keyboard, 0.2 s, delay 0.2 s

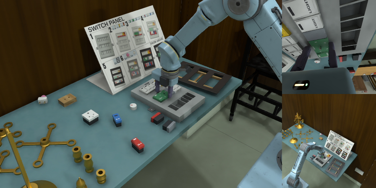R 109 606 877, 0 100 0, 73 0 -69, 53. Camera 1475, 0 57 82, 100 0 0

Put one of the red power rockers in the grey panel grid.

> a15 r16 s39 e1 x1
